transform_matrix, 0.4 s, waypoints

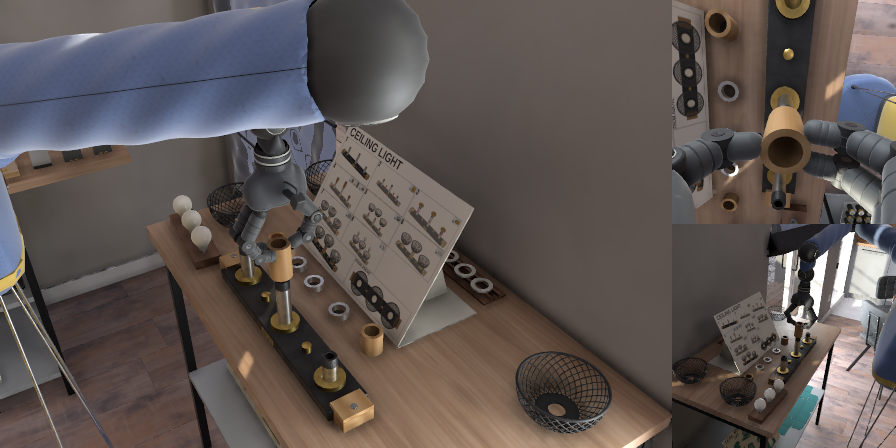R 564 -223 197, 0 0 -100, -100 -1 0, 32, tips 0 -28 158, 15 25 160, -15 27 160. Base. Camera 178 -1085 877, 42 72 -55, 86 -51 -2
matrix: 0.009 -1.000 0.003 0.564 -1.000 -0.009 0.003 -0.223 -0.003 -0.003 -1.000 0.197; gripper: 0.032; thumb: 0.000 -0.028 0.158; index: 0.015 0.025 0.160; middle: -0.015 0.027 0.160
base: 0.000 0.000 0.000

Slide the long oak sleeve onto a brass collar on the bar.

matrix: 0.009 -1.000 0.003 0.564 -1.000 -0.009 0.003 -0.224 -0.003 -0.003 -1.000 0.139; gripper: 0.017; thumb: 0.000 -0.022 0.156; index: 0.015 0.019 0.158; middle: -0.015 0.020 0.157
